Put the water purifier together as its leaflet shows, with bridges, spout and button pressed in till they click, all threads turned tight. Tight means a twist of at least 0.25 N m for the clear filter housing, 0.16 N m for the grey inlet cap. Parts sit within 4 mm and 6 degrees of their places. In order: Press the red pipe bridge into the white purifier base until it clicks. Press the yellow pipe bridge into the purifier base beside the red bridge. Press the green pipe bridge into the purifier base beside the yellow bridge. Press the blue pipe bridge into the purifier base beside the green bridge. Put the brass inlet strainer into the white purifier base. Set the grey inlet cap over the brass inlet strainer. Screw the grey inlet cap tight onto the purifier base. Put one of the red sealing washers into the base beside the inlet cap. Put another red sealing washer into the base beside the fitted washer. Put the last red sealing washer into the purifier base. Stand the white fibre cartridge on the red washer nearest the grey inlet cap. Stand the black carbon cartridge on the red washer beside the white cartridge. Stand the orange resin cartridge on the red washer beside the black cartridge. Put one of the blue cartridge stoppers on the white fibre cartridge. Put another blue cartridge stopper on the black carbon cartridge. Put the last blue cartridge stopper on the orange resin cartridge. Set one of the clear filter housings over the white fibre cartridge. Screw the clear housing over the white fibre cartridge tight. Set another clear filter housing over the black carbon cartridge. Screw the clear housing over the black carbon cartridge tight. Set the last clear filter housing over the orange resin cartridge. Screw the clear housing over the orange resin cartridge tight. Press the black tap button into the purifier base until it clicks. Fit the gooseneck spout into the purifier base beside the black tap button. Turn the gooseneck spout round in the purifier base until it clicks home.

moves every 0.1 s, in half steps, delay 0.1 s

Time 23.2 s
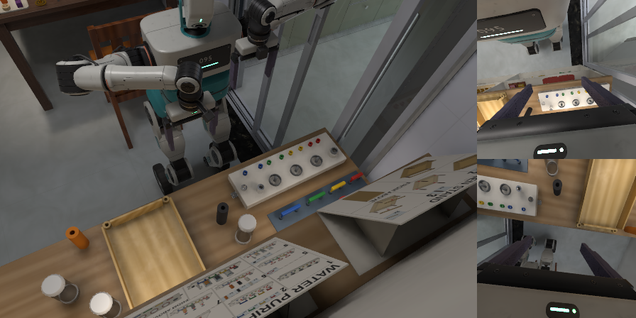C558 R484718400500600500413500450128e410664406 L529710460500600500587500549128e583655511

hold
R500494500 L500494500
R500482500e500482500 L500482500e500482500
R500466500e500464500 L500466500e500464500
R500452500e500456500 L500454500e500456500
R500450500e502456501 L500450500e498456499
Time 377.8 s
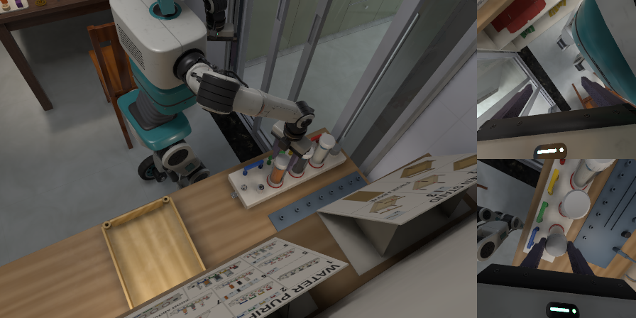C558 R561748402500600500571500429056e501641380 L496738507500600500400500491128e456628556

hold
hold
hold
hold
R500500500500500500484
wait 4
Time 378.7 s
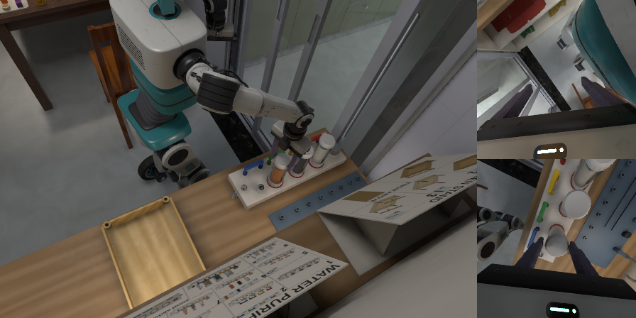C558 R561749402500600500571500429068e501641380 L496738507500600500400500491128e456628556

hold
R499500502500504500500
R499500502500512500494
R499500502500514500500
hold
R497500500
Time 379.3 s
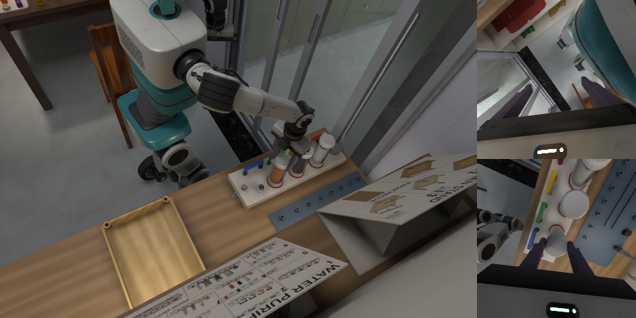C558 R561749402501600500568499427057e502640380 L496738507500600500400500491128e456628556

R497500500500508500500
hold
hold
R497500500500504500511
R499500502500500500500
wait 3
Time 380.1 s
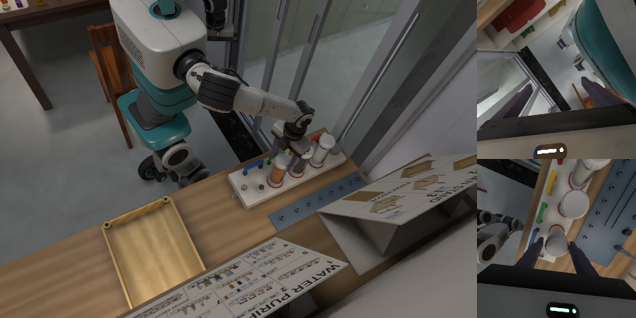C558 R561749402501600500568499427067e502640380 L496738507500600500400500491128e456628556

hold
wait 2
R500478500
R495458496500500500477
R476458479
R457470461500498500500
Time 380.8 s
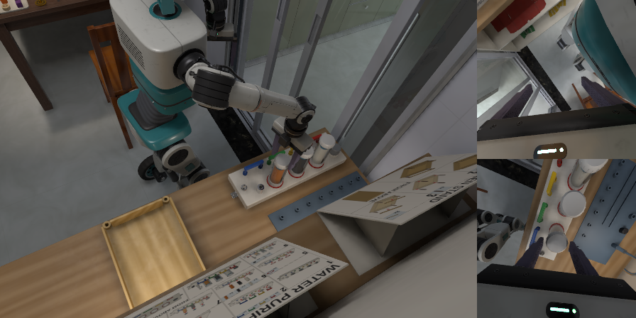C558 R560743402501600500568499427067e499639381 L496738507500600500400500491128e456628556

R455488451502486501500e433516482
R465502454505470504500e450544463
R492512467505452507500e483568449
R514516480506436508500e519568453
R525518487508430509500
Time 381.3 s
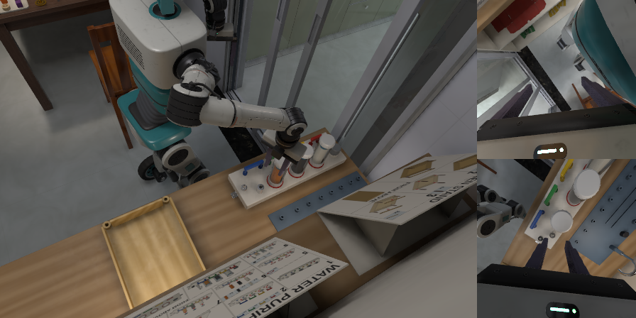C558 R553742391498600503585504448044e485647374 L496738507500600500400500491128e456628556

R525518487508430509500
R523516488509428508500
R525516487509428508500
R525516487508430507500
R525516487508430507500
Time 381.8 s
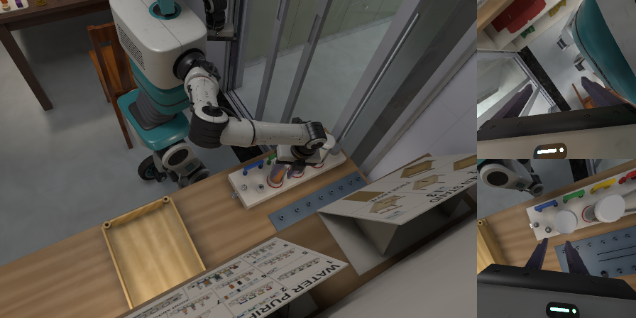C558 R559746387486599507598513513044e497658368 L496738507500600500400500491128e456628556

R523516485509428508500
R524516484509428508500
R524516484509430505500
R524516484508430507500
R524516484509428508500
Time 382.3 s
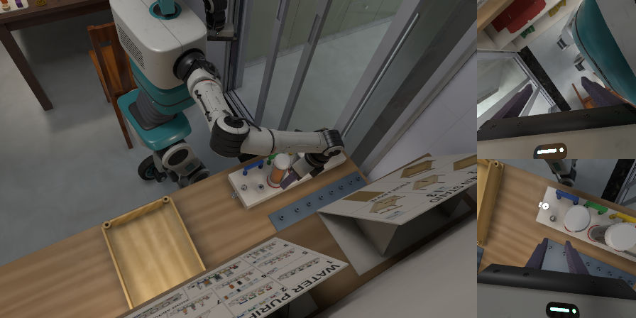C558 R566751383476597502567515572044e510666368 L496738507500600500400500491128e456628556

R526516482509428508500
R526516482509430508500
R526516482509430508500
R528516482509428508500
R528516482508428507500e526526507
